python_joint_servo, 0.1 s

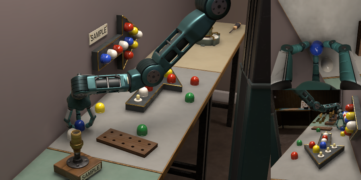R joints -18 38 55 -52 -94 -90, 587 41 29, 5 -20 -98, -25 95 -20, 48, tips 0 -30 152, 28 16 152, -29 17 152. Torso joints 694. Base. Camera 330 1646 887, 2 -91 -41, -100 -2 0
arm.servo_j([-0.311, 0.668, 0.953, -0.904, -1.647, -1.578])
arm.gripper.move(0.048)
arm.move_thumb(0.000, -0.030, 0.152)
arm.move_index(0.028, 0.016, 0.152)
arm.move_middle(-0.029, 0.017, 0.152)
torso.move(0.694)
base.move(0.000, 0.000, 0.000)

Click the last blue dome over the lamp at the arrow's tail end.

arm.servo_j([-0.311, 0.667, 0.939, -0.903, -1.636, -1.565])
arm.gripper.move(0.041)
arm.move_thumb(0.000, -0.025, 0.152)
arm.move_index(0.025, 0.014, 0.152)
arm.move_middle(-0.026, 0.015, 0.152)
